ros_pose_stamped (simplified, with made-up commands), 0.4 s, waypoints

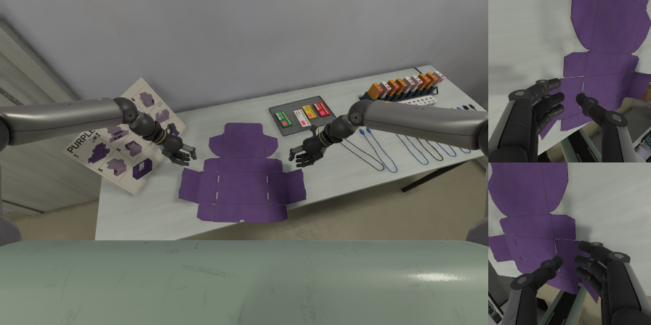R 532 -217 110, 1 45 -89, -1 -89 -45, 18, tips 0 -20 145, 23 22 148, 0 16 146, -23 15 146. L 539 228 111, -1 -45 -89, -1 -89 45, 17, tips 0 19 145, 23 -23 148, 0 -16 146, -23 -15 145. Base. Head 0 60. Camera 122 0 801, 50 0 -87, 0 -100 0
right_pose: {position: {x: 0.5325, y: -0.2169, z: 0.1100}, orientation: {x: -0.973, y: 0.004, z: -0.003, w: 0.230}}
right_gripper: {position: 0.0176}
right_thumb: {thumb_x: 0.0000, thumb_y: -0.0197, thumb_z: 0.1448}
right_index: {index_x: 0.0230, index_y: 0.0219, index_z: 0.1475}
right_middle: {middle_x: 0.0000, middle_y: 0.0157, middle_z: 0.1460}
right_ring: {ring_x: -0.0230, ring_y: 0.0151, ring_z: 0.1456}
left_pose: {position: {x: 0.5389, y: 0.2285, z: 0.1112}, orientation: {x: 0.973, y: -0.007, z: -0.003, w: 0.232}}
left_gripper: {position: 0.0173}
left_thumb: {thumb_x: 0.0000, thumb_y: 0.0192, thumb_z: 0.1451}
left_index: {index_x: 0.0230, index_y: -0.0226, index_z: 0.1476}
left_middle: {middle_x: 0.0000, middle_y: -0.0158, middle_z: 0.1460}
left_ring: {ring_x: -0.0230, ring_y: -0.0151, ring_z: 0.1455}
base: {forward: 0.0000, left: 0.0000, turn_left: 0.000}
head: {pan: 0.000, tilt: 1.048}

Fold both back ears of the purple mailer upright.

right_pose: {position: {x: 0.5654, y: -0.1870, z: 0.0678}, orientation: {x: -0.976, y: 0.006, z: -0.004, w: 0.216}}
right_gripper: {position: 0.0194}
right_thumb: {thumb_x: 0.0000, thumb_y: -0.0194, thumb_z: 0.1450}
right_index: {index_x: 0.0230, index_y: 0.0187, index_z: 0.1470}
right_middle: {middle_x: 0.0000, middle_y: 0.0180, middle_z: 0.1465}
right_ring: {ring_x: -0.0230, ring_y: 0.0176, ring_z: 0.1462}
left_pose: {position: {x: 0.5707, y: 0.1976, z: 0.0683}, orientation: {x: 0.977, y: -0.003, z: -0.003, w: 0.215}}
left_gripper: {position: 0.0192}
left_thumb: {thumb_x: 0.0000, thumb_y: 0.0194, thumb_z: 0.1456}
left_index: {index_x: 0.0230, index_y: -0.0187, index_z: 0.1465}
left_middle: {middle_x: 0.0000, middle_y: -0.0180, middle_z: 0.1468}
left_ring: {ring_x: -0.0230, ring_y: -0.0174, ring_z: 0.1468}
base: {forward: 0.0000, left: -0.0002, turn_left: 0.000}
head: {pan: 0.003, tilt: 1.046}
